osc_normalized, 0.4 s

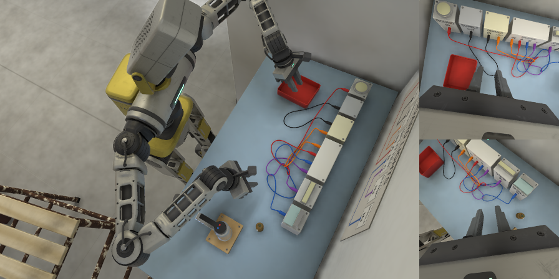R 405 -153 240, 37 38 -84, 71 -70 0, 27. L 444 254 220, 46 -10 -88, -22 -97 -1, 27. Base. Camera 525 -426 1274, -27 32 -91, 92 37 -14

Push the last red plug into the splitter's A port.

[0.000, 0.000, 0.000, 0.000, 0.000, 0.000, 0.51, -0.243, 0.374, 0.303, 0.003, 0.024, -0.033, 0.52, 0.000, 0.000, 0.000]
